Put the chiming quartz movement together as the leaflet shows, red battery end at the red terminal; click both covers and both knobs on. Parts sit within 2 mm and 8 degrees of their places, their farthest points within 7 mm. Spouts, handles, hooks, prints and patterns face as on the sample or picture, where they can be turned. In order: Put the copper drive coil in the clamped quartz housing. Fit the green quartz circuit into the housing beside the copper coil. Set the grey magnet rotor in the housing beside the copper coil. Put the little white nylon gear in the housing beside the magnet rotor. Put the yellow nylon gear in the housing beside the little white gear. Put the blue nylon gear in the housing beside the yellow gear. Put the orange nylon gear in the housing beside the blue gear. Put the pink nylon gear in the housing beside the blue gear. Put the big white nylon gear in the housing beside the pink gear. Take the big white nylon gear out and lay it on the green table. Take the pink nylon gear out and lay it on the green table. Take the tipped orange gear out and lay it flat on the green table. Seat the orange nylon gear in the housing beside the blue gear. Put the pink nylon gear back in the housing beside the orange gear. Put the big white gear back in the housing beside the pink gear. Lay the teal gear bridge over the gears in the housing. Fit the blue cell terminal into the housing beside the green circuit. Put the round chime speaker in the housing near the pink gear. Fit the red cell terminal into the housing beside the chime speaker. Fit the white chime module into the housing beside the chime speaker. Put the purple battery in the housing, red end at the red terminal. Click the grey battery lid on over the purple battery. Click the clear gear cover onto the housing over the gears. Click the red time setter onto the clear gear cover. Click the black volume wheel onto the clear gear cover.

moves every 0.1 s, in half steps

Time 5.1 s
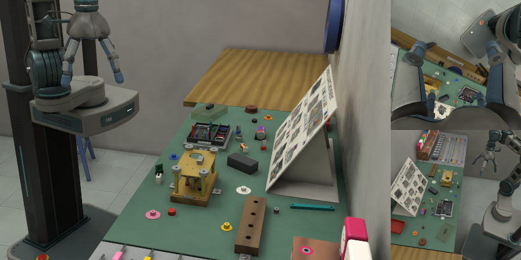C524 R432589532500600500551500586160t500407658i593500658m500593658r407500658e387533581

hold
Rt500508504i496500502m500496502r504500502
Rt500540511i480500508m500480508r520500508
Rt500574507i455500511m500455511r545500511
Rt500596488i444500508m500444508r556500508
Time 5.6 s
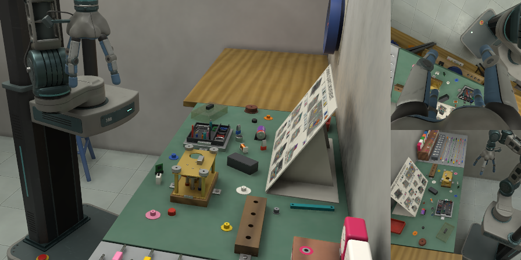C524 R432589532500600500551500586108t500447669i574500665m500574665r426500665e387533581

Rt500581474i451500502m500451502r549500502
Rt500546478
Rt500517489i494500500m500494500r506500500
Rt500505496i498500500m500497499r502500500
